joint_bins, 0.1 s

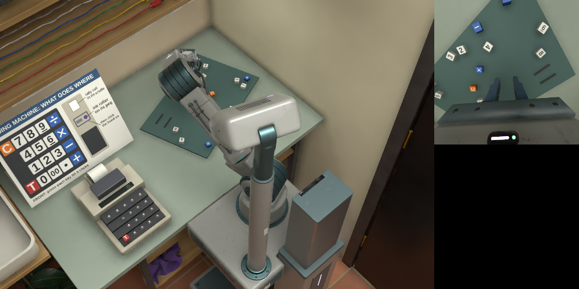R joints -20 43 -43 106 39 47 -30, 547 -101 70, 0 0 -100, 23 97 0, 28. Torso joints 540. Base. Camera -530 623 1674, 45 -35 -82, -65 -76 -3

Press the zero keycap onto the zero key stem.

142 135 133 113 127 134 118 65 128 128 128 128
